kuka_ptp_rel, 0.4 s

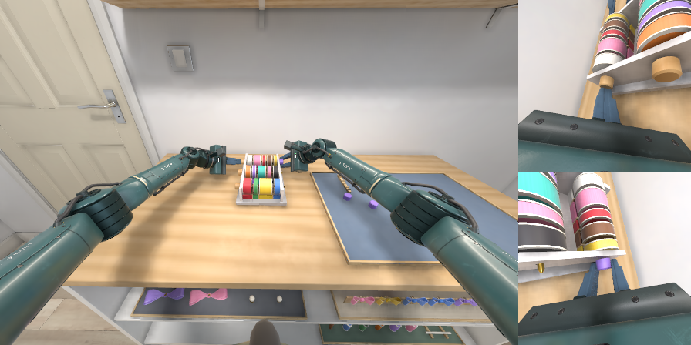R joints 75 16 -67 44 -94 41 93, 754 -82 828, 62 52 -59, 69 0 72, 23. L joints 74 19 -73 35 -49 39 48, 755 109 826, 59 -71 -40, -57 -1 -82, 0. Torso joints 243. Base. Head 1 33. Camera 118 2 1191, 84 2 -55, 3 -100 0

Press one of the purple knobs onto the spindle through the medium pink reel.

R: PTP_REL {A1 0.22, A2 -1.13, A3 -0.30, A4 -0.80, A5 -0.39, A6 -0.30, A7 0.54}
R: GRIP(0.4)
L: PTP_REL {A1 0.12, A2 -0.83, A3 -0.27, A4 -0.21, A5 -0.27, A6 -0.58, A7 0.51}
L: GRIP(0.5)
